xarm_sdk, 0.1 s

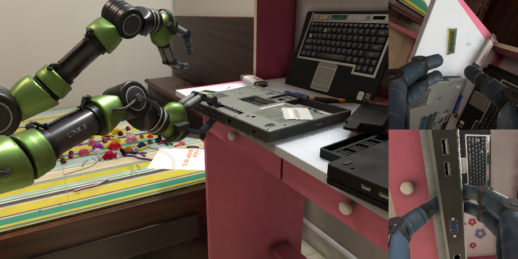R 822 160 16, 97 23 1, -1 0 100, 18, tips 0 -18 144, 12 17 145, -12 17 146. L 835 357 122, 61 29 -74, 66 32 68, 26, tips 0 22 146, 12 -21 147, -12 -21 147. Camera 473 -572 258, 36 87 -33, 92 -39 -5
right.set_servo_cartesian([822.5, 160.1, 16.3, 89.2, 0.1, 103.3])
right.set_gripper_position(123)
right.move_thumb(0.0, -18.1, 143.9)
right.move_index(11.5, 17.3, 144.7)
right.move_middle(-11.5, 17.3, 145.6)
left.set_servo_cartesian([835.3, 357.3, 121.7, 137.4, 0.0, 115.6])
left.set_gripper_position(178)
left.move_thumb(0.0, 22.5, 145.7)
left.move_index(11.5, -20.9, 147.2)
left.move_middle(-11.5, -21.0, 147.2)

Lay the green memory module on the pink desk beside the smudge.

right.set_servo_cartesian([822.7, 160.6, 16.0, 89.4, 0.1, 103.1])
right.set_gripper_position(145)
right.move_thumb(0.0, -19.3, 143.7)
right.move_index(11.5, 19.2, 144.7)
right.move_middle(-11.5, 20.3, 145.5)
left.set_servo_cartesian([824.4, 355.0, 126.6, 135.5, 0.2, 115.5])
left.set_gripper_position(337)
left.move_thumb(0.0, 34.2, 145.6)
left.move_index(11.5, -33.0, 147.1)
left.move_middle(-11.5, -33.1, 147.1)
